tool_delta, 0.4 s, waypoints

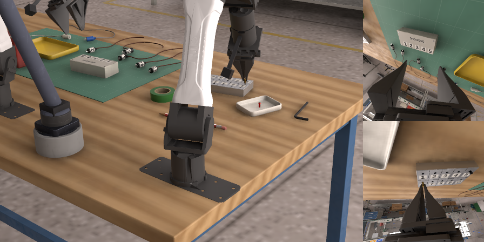R 142 539 1421, 14 87 48, -96 1 27, 5. L -315 460 1627, 47 88 7, -69 31 66, 75. Camera 1398, -1 42 91, 100 3 0

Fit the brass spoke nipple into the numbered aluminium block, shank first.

R501500502499499500495 L500500500
